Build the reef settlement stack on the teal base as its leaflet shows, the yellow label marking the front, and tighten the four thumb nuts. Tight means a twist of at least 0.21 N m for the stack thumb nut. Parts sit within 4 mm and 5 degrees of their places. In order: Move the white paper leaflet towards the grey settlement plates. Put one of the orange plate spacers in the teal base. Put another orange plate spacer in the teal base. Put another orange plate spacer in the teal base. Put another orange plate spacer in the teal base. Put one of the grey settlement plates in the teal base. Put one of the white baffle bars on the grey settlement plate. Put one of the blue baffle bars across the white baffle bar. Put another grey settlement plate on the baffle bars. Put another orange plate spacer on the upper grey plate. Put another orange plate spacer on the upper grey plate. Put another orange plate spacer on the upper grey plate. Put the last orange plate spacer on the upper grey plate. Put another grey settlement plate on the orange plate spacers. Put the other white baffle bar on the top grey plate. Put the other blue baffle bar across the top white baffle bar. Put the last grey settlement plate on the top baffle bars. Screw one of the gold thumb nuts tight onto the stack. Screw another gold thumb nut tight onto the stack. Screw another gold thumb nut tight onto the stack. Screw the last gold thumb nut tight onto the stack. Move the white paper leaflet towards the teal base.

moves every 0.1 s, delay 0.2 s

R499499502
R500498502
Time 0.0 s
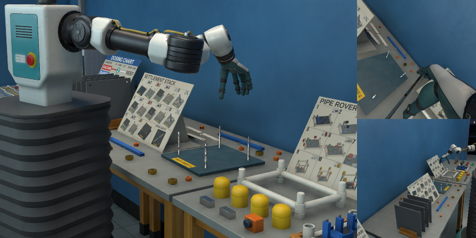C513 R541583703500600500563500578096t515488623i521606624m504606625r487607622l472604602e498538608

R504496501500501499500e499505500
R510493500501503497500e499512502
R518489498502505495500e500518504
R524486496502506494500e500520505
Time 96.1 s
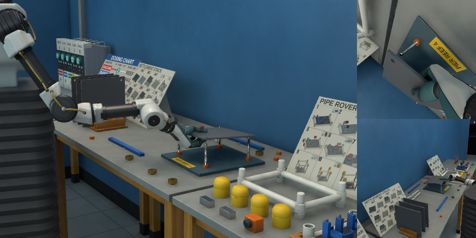C513 R520625736586492551515598491003t515539625i521558626m504556626r488554622l472552609e394598717

R498502500
R498504501
R499503501
hold
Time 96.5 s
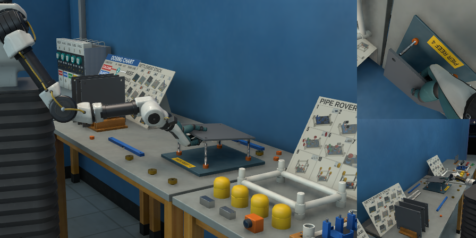C513 R520626735587492549512599496003t515539624i521558626m504556626r488554622l472552609e394598716

hold
hold
R498499501499500497500
R498503500498500496500
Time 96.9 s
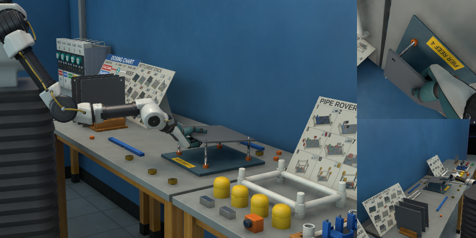C513 R520627735587492549512599496003t515539624i521558626m504556626r488554622l472552609e394598716

R498507501498500496500
R499508501
R499511501t501505499m500495498r500499499
R499513500
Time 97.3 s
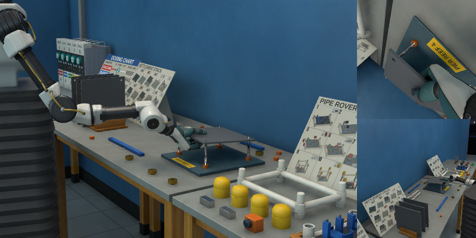C513 R520628735586490549516599493003t515539624i521558626m504556626r488554622l472552609e393598717

R498515500
R499514501
R499507501
R499501500
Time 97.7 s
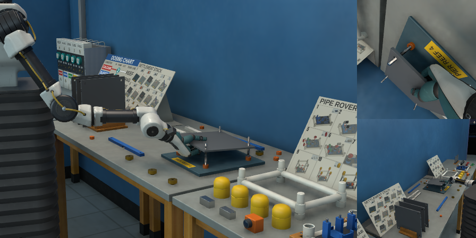C513 R520636735586489550516598493003t516539625i521558627m504555625r488553621l472552609e395597718

hold
hold
hold
Rt500505498i499494498r500501500
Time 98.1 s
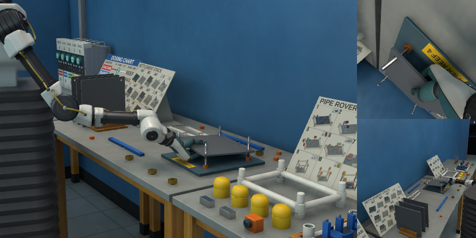C513 R520638735586489549516598493003t516539625i521558627m504555626r488553621l472552609e395597718

R499498501500500501500t500504499i499495499m500496499
R498498501499500505500t500501500i500498500m500499500
R497497500497500509500t500499500i501501500m500501500l500501500
R497495500497500512500t500496500i501503499m500503499r500503500l500504500
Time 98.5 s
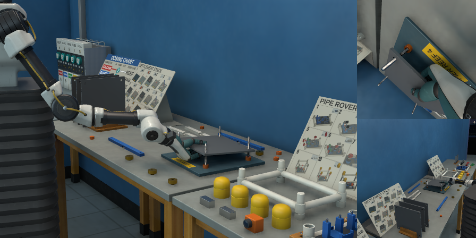C513 R520638735586490549515599493003t516539625i521558627m504555626r488554621l472552609e395597718

R497496500496501513500t500499500i500499499m500499499r500499500l500501500
R495499498496501513500t500498500i500500499m500500499r500501500l500502500
R493501497497501514500t500494500i499505500m500505500r500505500l500508500
R492501496497501514500i499505499m501507499l500509500
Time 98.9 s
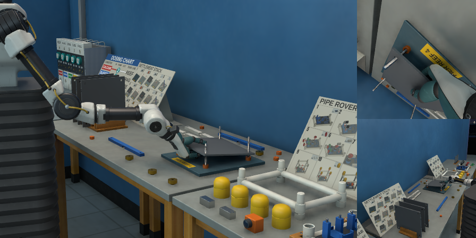C513 R519638735587506549500599489009t515537625i522561626m503559626r488556621l472555609e397596719

R492500496497501513500i499502499r500506500l500508500
R491501496497500513500i500499499r500504499l500504500
R491501496497500514500t500498500i500499500m500502500r500504499l500504500
R491501496495500513500l500503500
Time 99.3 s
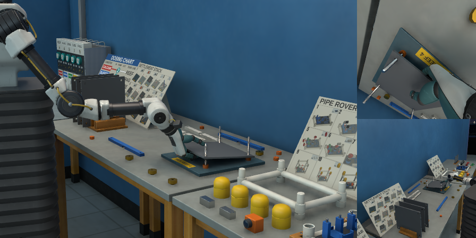C513 R516640733584526547479596484019t515531625i521565626m504564625r487564622l472565609e401593720

R491501496494500512500r500501500
R491501497494500512500r500498500
R491501497494500513500
R490501496493500512500l501498500
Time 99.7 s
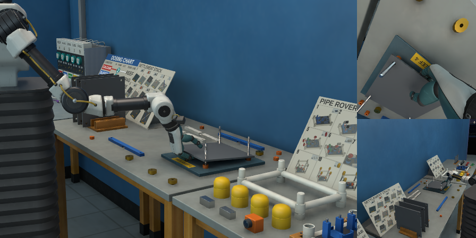C513 R513642731578544545462590477020t515529625i521565626m504565625r487567621l472569609e405590721

R489500495493500512500m500501500
R487500494495500510500l501497500
R487499494496500507500m500503501
R487499493m500503501l500497500
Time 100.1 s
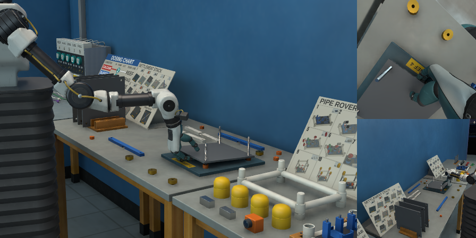C513 R509643729569560540448580470019t515529625i521564626m504563624r487565621l473569609e409586723

R485499493m500503501r500499500l499499500
R482499491l499500500
R481499491
R487499494m500504502
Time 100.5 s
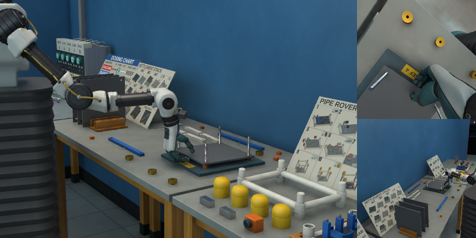C513 R504644726567564538444577468020t515529625i521565626m504564625r487565621l473566609e406589722

Rm500501501
R499498501m500499500
Rm500498499
hold
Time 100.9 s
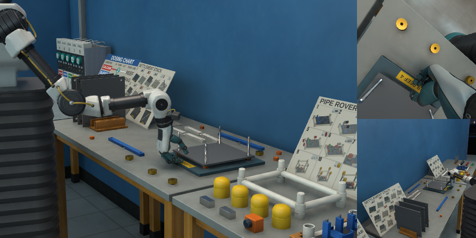C513 R499644724567564538444577468021t515529625i521565626m504567626r487565621l472567609e401593719

R497489499m500499500
R493475497m500499500
R491463496498497501500t500492500i500508500m500507500r500508500l500508500
R490459497494492502500
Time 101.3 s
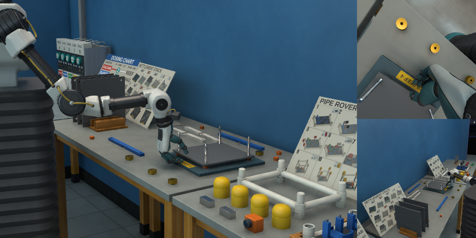C513 R499643724566564538444577468020t515529625i521565626m504565625r487565621l472567609e401593718

R493465500491486502500
R496477504488482503500
R498486506487480504500l500501500
R499489507487480504500
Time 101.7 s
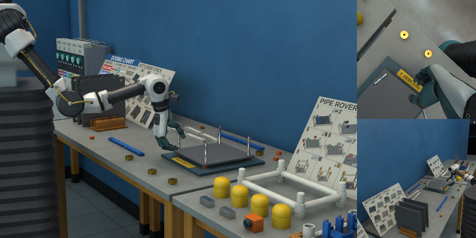C513 R496629722561568540447573457035t515522625i521572626m504571625r487572621l472574609e401593717

R499489507488480503500
R499489508488479503500
R499488508488479503500
R499488509488479503500
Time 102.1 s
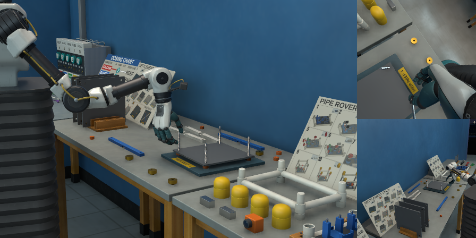C513 R495624725544579542462559429036t515521625i521572626m504572625r487573621l473575609e405589725

R500488509489479502500
R500488510490478501500
R501488510490478501500
R501487511490478501500
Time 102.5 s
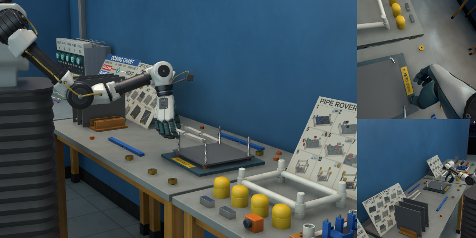C513 R494621728528587540484545412036t515521625i521572626m504572625r487573621l473575609e406587731

R501487511491478500500
R502488511492478500500
R502487512492477500500
R502487513492477500500
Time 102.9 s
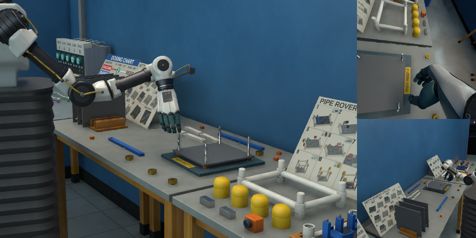C513 R495616732515593535513533406036t515521625i521572626m504572625r487573621l473575609e407586735

R502486514493477499500
R502486514494477499500
R502486514494477499500
R502486515494477499500
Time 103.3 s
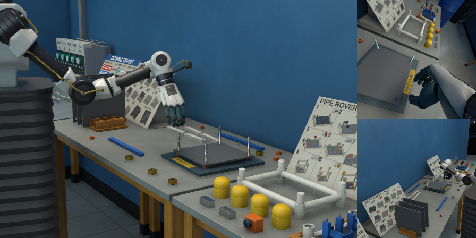C513 R496612737505596528543523413036t515521625i521572626m504572625r487573621l473575609e406586739

R502486516494477498500
R502486516495476498500
R502486517495476498500
R502485517495477498500
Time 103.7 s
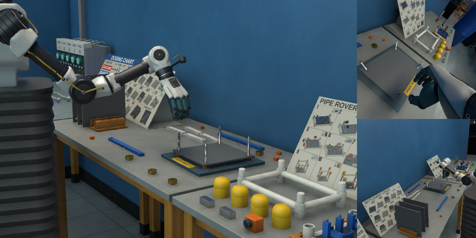C513 R497607742499598521567516427036t515521625i521572626m504572625r487573621l473575609e406585741

R502486518495477498500
R501486518496476497500
R501486519496476497500
R501486519496476497500
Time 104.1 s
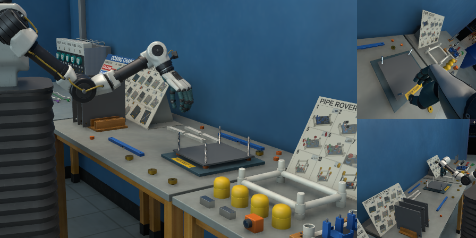C513 R498602749495599512589509456036t515521625i521572626m504572625r487573621l473575609e406584745

R501485519496477497500
R501485519496477496500
R500486518496478496500
R500487516497480497500
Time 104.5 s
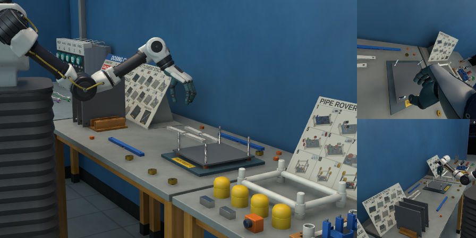C513 R499596756497600505599504488036t515521625i521572626m504572625r487573621l473575609e406582748

R499490512498486498500
R499494506499493499500
R499498502
hold
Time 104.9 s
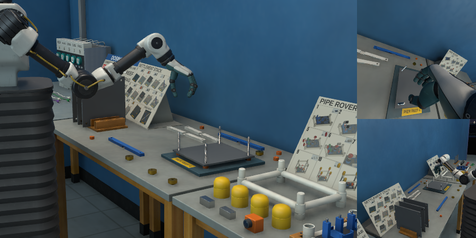C513 R500593762500600500599500511036t515521625i521572626m504572625r487573621l473575609e406581749

hold
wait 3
R498499500
hold
hold
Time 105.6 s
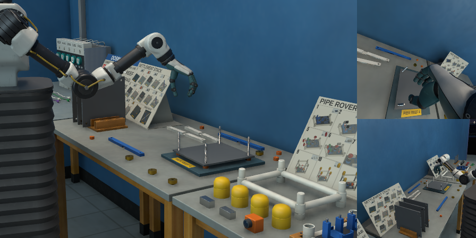C513 R500593762500600500599500513036t515521625i521572626m504572625r487573621l473575609e406581749

R499498501
hold
B500500501
B502499508
B505497522
B509494539
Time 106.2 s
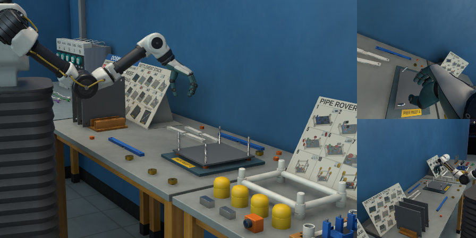C513 R500593762500600500599500513036t515521625i521572626m504572625r487573621l473575609e406581749

B512492552
B514491563
B516491569
B517491571
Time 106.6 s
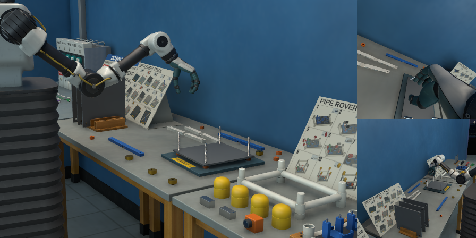C513 R504593785500600500596500528036t515521625i521572626m504572625r487573621l472575609e414581758

B515491567
B514492562
B512493552
B509495538
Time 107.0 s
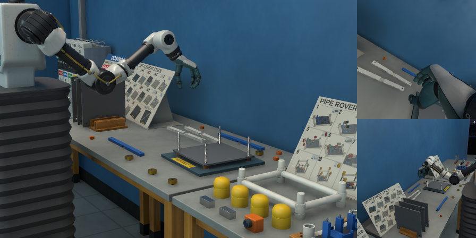C513 R504593814500600500590500544036t515521625i521572626m504572625r487573621l473575609e419581770

B504497521
hold
hold
hold
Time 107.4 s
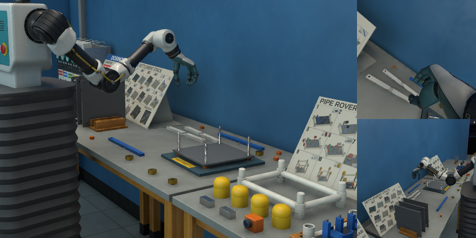C513 R502593829500600500585500553036t515521625i521572626m504572625r487573621l473575609e422581778

hold
hold
R499500500
R498504500e500506500
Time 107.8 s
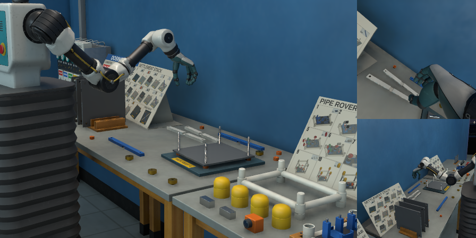C513 R501593829500600500585500553036t515521625i521572626m504572625r487573621l473575609e422581778

R498511500e501513500
R498519500e501521501
R499523500e501525501
R499526500e501527500
